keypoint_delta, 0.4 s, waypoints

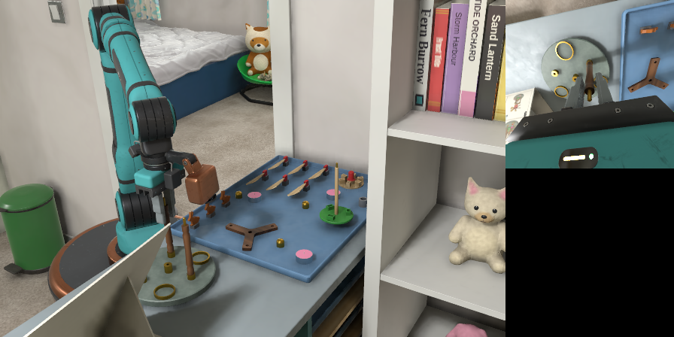R -225 588 1056, 0 100 0, 52 0 86, 23. Camera 1494, -2 42 91, 100 6 0

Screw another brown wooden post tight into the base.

R500501500542499498457499500
